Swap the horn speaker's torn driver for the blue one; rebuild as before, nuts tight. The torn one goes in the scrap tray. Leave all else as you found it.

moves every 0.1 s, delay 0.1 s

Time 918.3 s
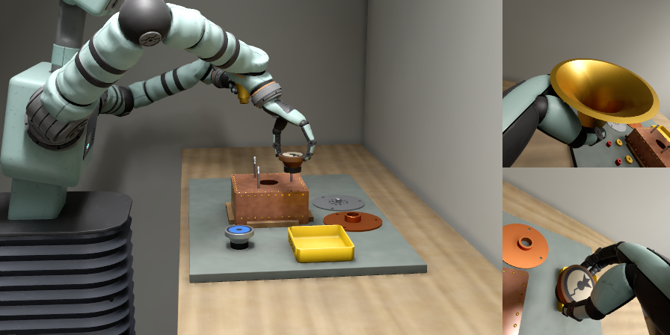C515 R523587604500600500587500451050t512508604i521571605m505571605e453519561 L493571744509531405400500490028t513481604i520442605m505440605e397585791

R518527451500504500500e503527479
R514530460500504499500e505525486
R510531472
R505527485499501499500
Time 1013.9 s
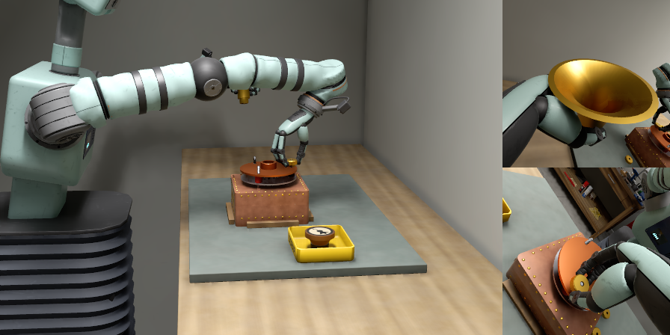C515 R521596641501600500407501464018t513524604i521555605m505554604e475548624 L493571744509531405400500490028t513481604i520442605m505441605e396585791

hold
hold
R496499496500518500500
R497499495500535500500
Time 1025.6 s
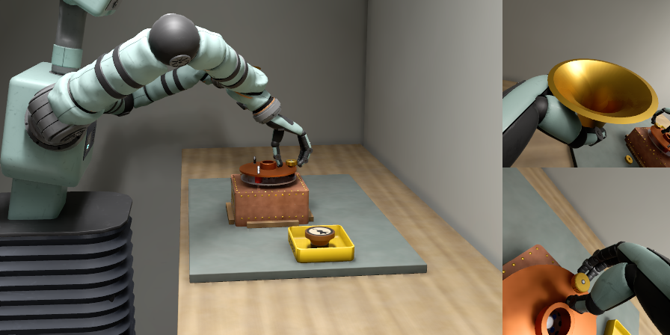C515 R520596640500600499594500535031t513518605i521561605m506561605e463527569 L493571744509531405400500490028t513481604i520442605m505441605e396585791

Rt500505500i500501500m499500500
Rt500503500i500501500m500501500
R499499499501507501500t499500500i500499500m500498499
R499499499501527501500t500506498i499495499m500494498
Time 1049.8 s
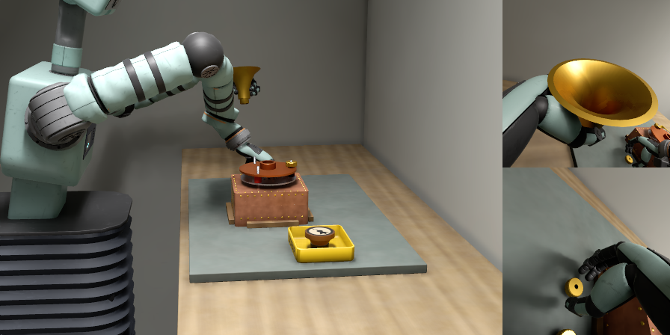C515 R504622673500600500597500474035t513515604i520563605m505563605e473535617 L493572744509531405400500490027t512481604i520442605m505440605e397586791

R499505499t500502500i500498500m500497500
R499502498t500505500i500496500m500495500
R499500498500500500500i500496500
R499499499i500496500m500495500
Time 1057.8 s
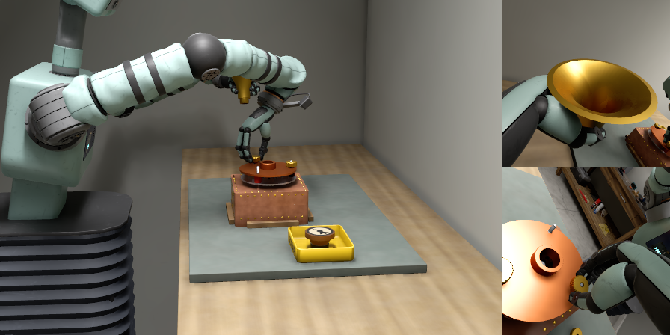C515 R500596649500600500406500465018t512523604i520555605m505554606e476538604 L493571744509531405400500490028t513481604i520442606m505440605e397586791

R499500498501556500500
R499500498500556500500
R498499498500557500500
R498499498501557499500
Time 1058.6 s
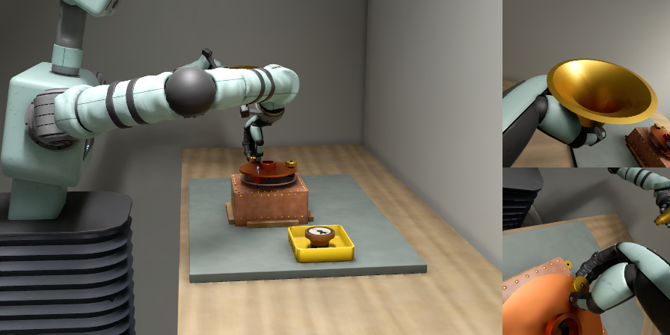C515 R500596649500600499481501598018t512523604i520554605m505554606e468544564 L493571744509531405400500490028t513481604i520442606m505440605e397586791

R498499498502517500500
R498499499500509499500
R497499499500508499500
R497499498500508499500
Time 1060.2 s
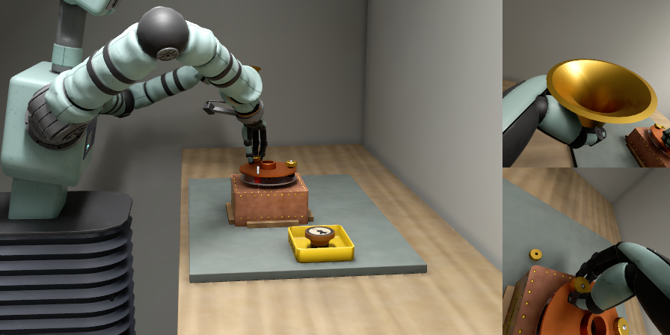C515 R500596650499600500543500590018t513523604i520553605m505554605e460520570 L492572744509531405400501490027t513481604i520442605m505440605e397586791

Rt503517495i499494498m499490496
R498498498t500508498i499496499m500495498
Rt498499500i500499500m501500500e499496504
R498498499500489500500t498498500i499500500m501501500
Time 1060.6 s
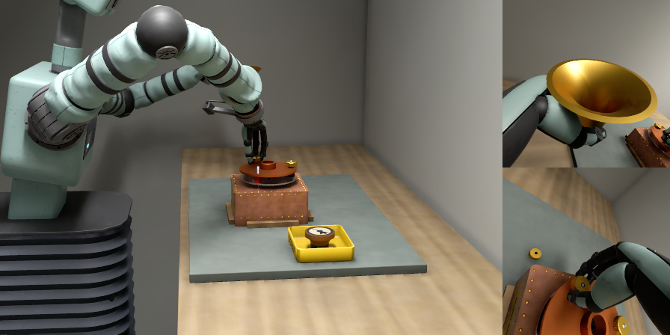C515 R500596649499600500543500591019t515523604i520555605m505555606e459519570 L493572744509531405400500490027t513481604i520442605m505440605e397586791

R499498499499469500500t499498500i500501500m500501500e517540485
R500499497500455500500t500498500i500502500m500502500
R500499497501449500500t500497500i500503500m500502500
R499499499501447500500t500496500i500504499m500505499
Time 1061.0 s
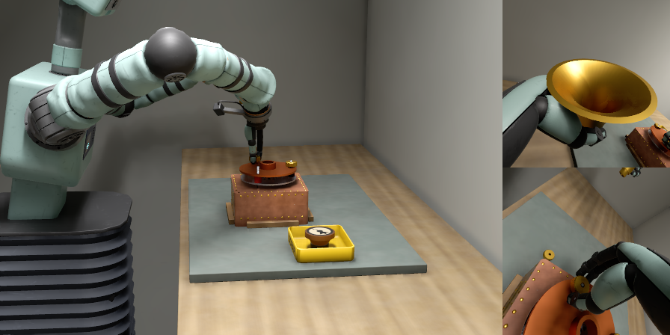C515 R501596649499600499494501600025t513520604i520558606m505557606e467535568 L493571744509531405400500490027t513481604i520442605m505440605e397586791

R498499500501446500500i499504499m500505499
R498499500500446500500
R498499500500447499500i500501500m500501500
R498499499500447499500t499500500m500499500
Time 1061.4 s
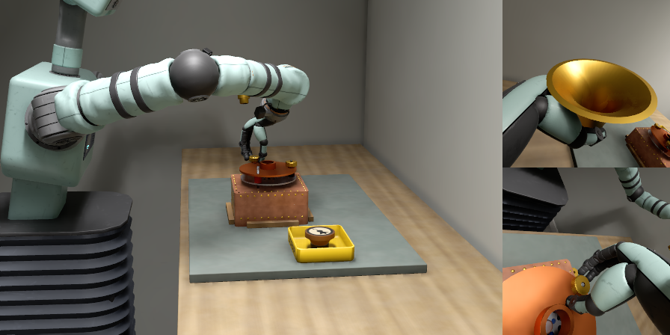C515 R501596649499600500423499564032t513517604i520562605m505562605e475540584 L493571744509531405400500490027t513481604i520442605m505440605e397586791

R499498499499447499500
R499498499499447499500
R498499499499447499500
R498499499499446499500
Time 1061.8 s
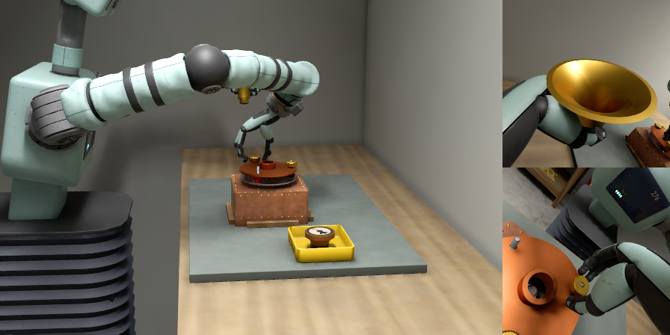C515 R500596649499600501401499489032t512517604i520561605m505561605e476537604 L493572744509531405400500490027t513481604i520442605m505440605e397586791

R499498498499446498500 Lt500487497
R499498497499446498500
R499498497499447499500
R499498498499447499500
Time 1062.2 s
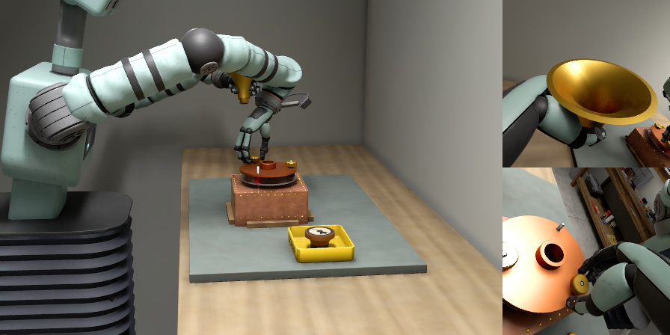C515 R500596650499600501440500420032t512517604i520561605m505561605e471529615 L493571744509531405400500490027t512481604i520442605m505440605e397586791

R499498498500447499500
R498498498500447499500
R499498498500447499500
R499498498500448500500
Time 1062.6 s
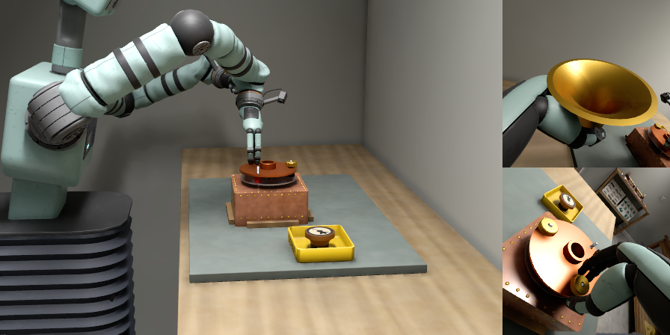C515 R500596649500600500517500402032t512517604i520561605m505561605e467520611 L493571744509531405400500490027t512481604i520442605m505440605e397586791

R499498499500448500500
R499498499501448500500
R499499498501448500500
R499499498501448500500
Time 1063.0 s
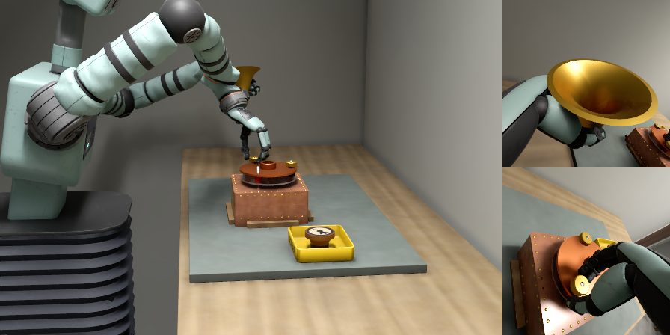C515 R500596649499600500583500445031t512517604i520561605m505561605e464515596 L493571744509531405400501490027t512481604i520442605m505440605e397586791

R499499498501448500500
R499499498501448500500
R499498498501448500500
R500498498501457500500t500504500i500497500m500496500
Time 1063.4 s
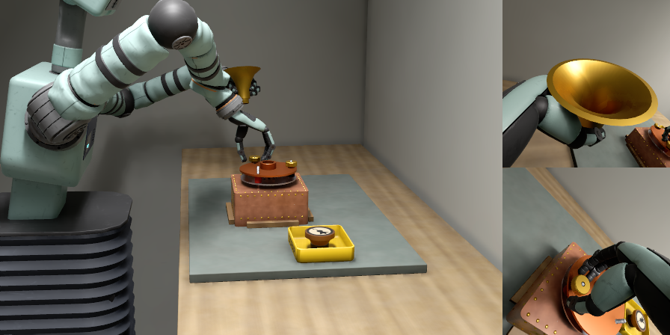C515 R500596649500600499597500523032t512517604i520561605m505561605e462520576 L493571744509531405400500490027t512481604i520442605m505440605e397586791

R501499498501478500500t500505500i500496500 Lt502487498
Rm500495500
R499499500500501501500t500504500i500496500m500496500
R499498499500511500500t500503500i500496500
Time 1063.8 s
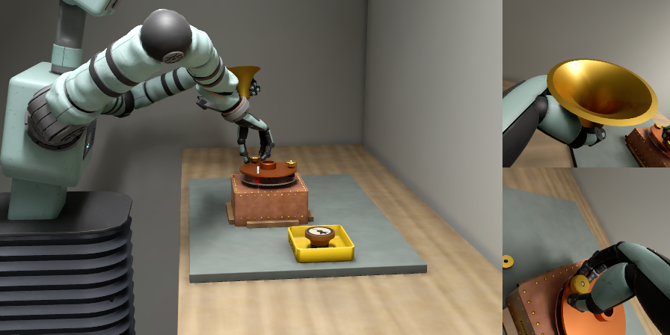C515 R500596649500600500586500550023t512522604i520558605m505557605e461522571 L493571744509531405400500490027t512481605i520442605m505440605e397586791

R499498499500531500500t500501500i500501500m500499500e505489525
R498499499500548500500t501508498i499498499m500496498
R499499500500556500500t502515496i499495499m500493497
R499499500500558500500t503519494i499491498m500490496
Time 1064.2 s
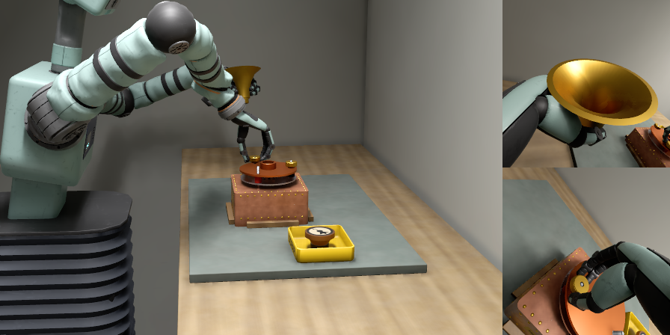C515 R500596649499600500600501500020t512524604i520557605m505556605e464517586 L493571744509531405400501490027t513481605i520442605m505440605e397586791

R500499499499558499500
R500499499499558499500t503518494i499490498m500490497
R500498499500558500500i498491498
R500499499500557500500
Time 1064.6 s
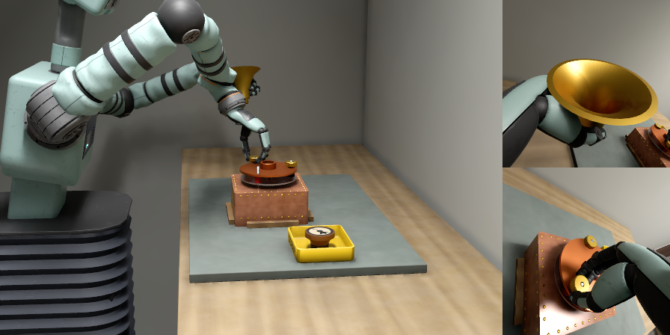C515 R500596649500600500564500423018t512524604i521555605m505555605e466518606 L493572744509531405400500490027t513481605i520442605m505440605e397586791

R499499499499557500500i498493498
R499499498500558500500t503516495i499494498m499492497
R499499498500558500500t503514495i499495498m499493497
R499499498500557500500t503513496m500494497
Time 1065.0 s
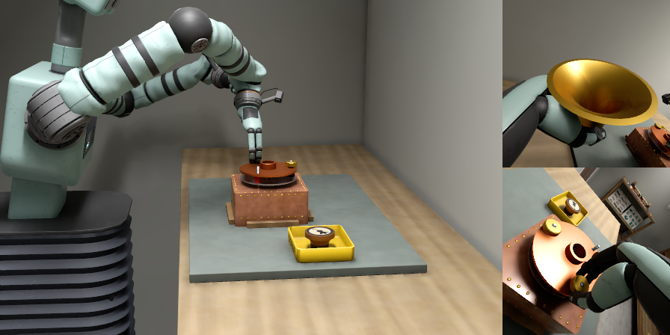C515 R500596649500600500482500402018t512524604i520555605m505554605e469525615 L493572744509531405400500490027t513481605i520442605m505440605e397586791

R499499498500557500500t503514496
R499499498500557500500t503518494i499493498m500492497
R499499498500557500500t503519494i499492498m500491497
R499499497500557500500
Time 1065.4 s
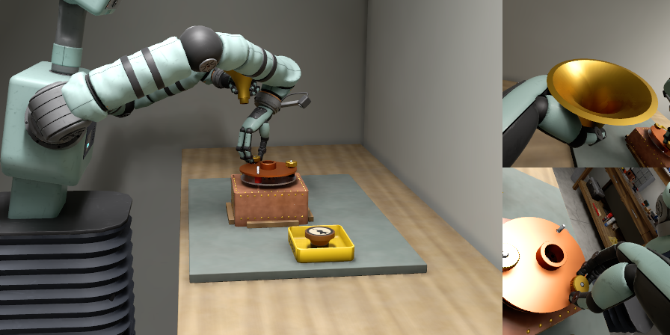C515 R501596650500600500413500450019t512524604i520556605m505555605e474534609 L493571744509531405400500490027t513481605i520442605m505440605e397586791

R498499497500558500500
R498499497501558500500
R498499497501558500500
R498499498501558500500
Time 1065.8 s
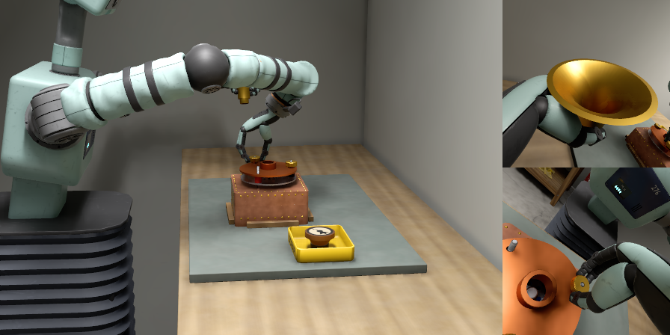C515 R501596649501600499406501534018t511524604i520555605m506555605e476541588 L493572744509531405400500490027t513481605i520442605m505440605e397586791

R498499498501558500500e486500452
R498499498501558500500
R498499498501558500500
R498499498501556500500
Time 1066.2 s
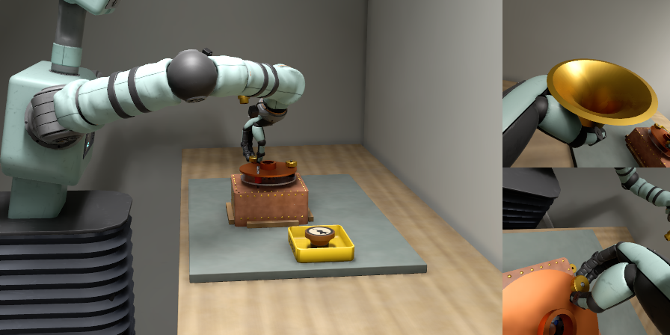C515 R501596649500600498466502594018t511525604i520555605m506555605e468538568 L493571744509531405400501490027t513481605i520442605m505440605e397586791

R498499499501552500500t505517494i499493498m499491496e479465492
R497499500501547499500e478446515
R498499499501530499500e484457519
R498498499t504519494i499492498
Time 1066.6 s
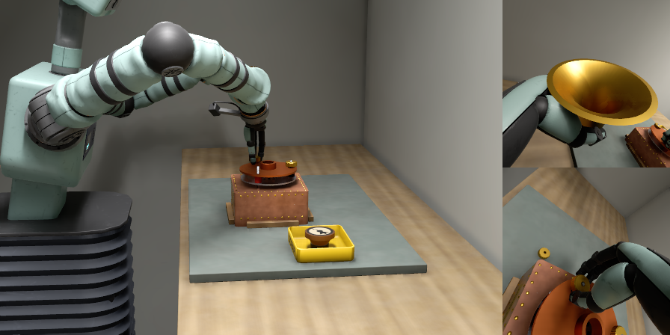C515 R500596649500600499538501593018t512525604i520555605m505555605e459520570 L493571744509531405400500490027t513481605i520442605m505440605e397586791

hold
R498499499501500500500
hold
Rt502515495i498493498m500492497
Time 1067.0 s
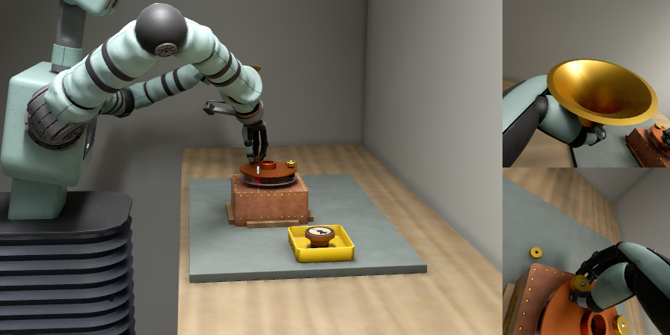C515 R500596649500600500542500591018t513525604i521556605m505555605e459519570 L493571744509531405400500490027t513481605i520442605m505440605e397586791

Rt501506498i499497499m500497499
R498499500500499500500t500499500i500501500m500501500
R498499500499483500500m500501500
R498499499499464500500t501499500i501502500m500502500e520550482
R500499498501453500500t501499500i500503500m500502500
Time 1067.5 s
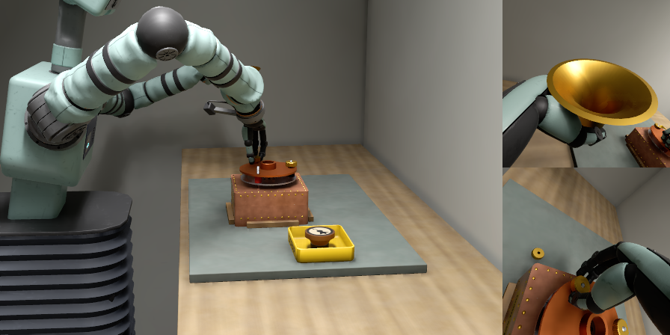C515 R500596649500600499524502597022t512522604i520557605m504557605e463529566 L493571744509531405400501490027t513481605i520442605m505440605e397586791

R501499497501447500500t500497500i500504500m500504500
R499499499501444500500
R498498501501443500500i500501500
R498498501500443500500t500498500
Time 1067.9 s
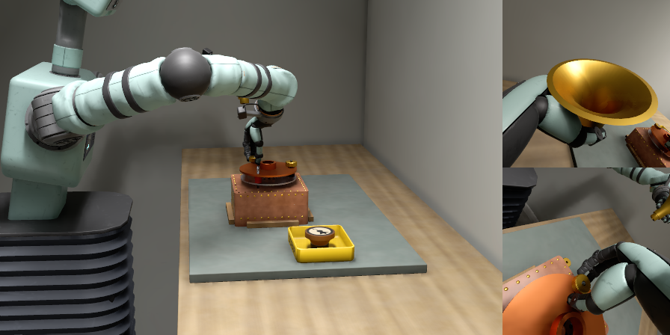C515 R501596649500600500447500585028t513520604i521560605m504560605e473541576 L493571744509531405400500490027t513481605i520442605m505440605e397586791

R499499500500443500500
R499499499500442499500i500501500m501500500
R499499499499443499500t500499500 Lt502487497m500506499
R499498499499443499500
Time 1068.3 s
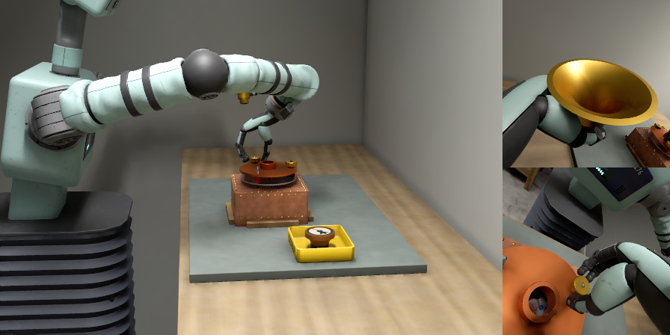C515 R500596649499600501401499513030t513518604i521561605m505561605e477539598 L493572744509531405400500490027t513481605i520442605m505440605e397586791

R498498499499443498500i499500500
R498498498499442498500
R499498498499442499500
R499498497499443499500
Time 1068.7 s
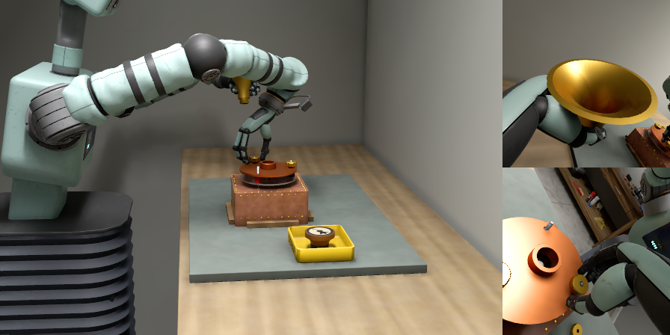C515 R500596650499600501426500433031t513518604i520561605m505561605e472531613 L493571744509531405400500490027t513481605i520442605m505440605e397586791

R499498497499443498500
R499498498499443498500
R499498498500443499500
R499498498500443500500
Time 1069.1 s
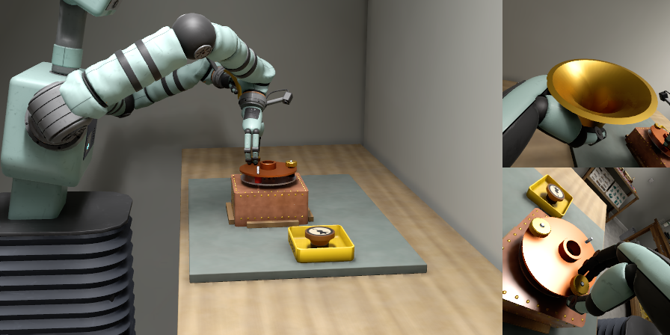C515 R500596649500600500504500400031t513518604i520561605m505561605e468521612 L493571744509531405400500490027t513481605i520442605m505440605e397586791

R499498498500444500500
R499498499500444500500
R499498499501444500500m500501500
R499499498501444500500
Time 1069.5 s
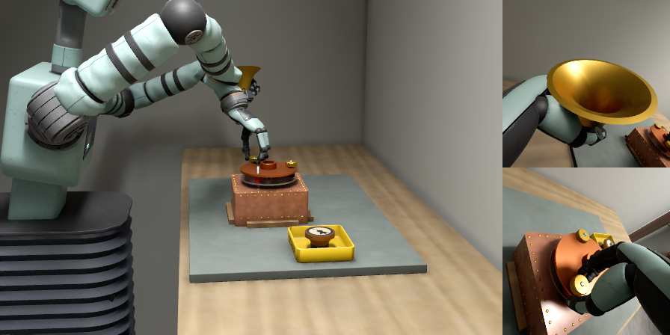C515 R500596650500600499580500440030t513518604i520561605m505560605e465516598 L493571744509531405400501490027t513481605i520442605m505440605e397586791

R500500497501444500500
R500499498501444501500
R499498498501444501500
R500498498501456500500t500505500i500496500m500495500
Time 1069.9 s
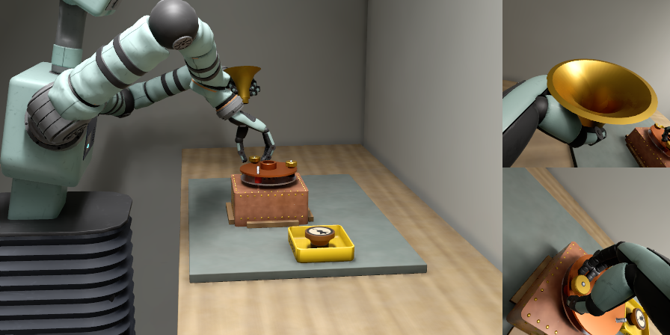C515 R500596649499600499597501523031t513518604i520561605m505561605e462520576 L493571744509531405400500490027t513481605i520442605m505440605e397586791

R500499498501479499500
R500499499501496500500i500496500m500495500
Rt500499500i500501500m500499500
R499499499500512501500t500504499i500499500m500498499
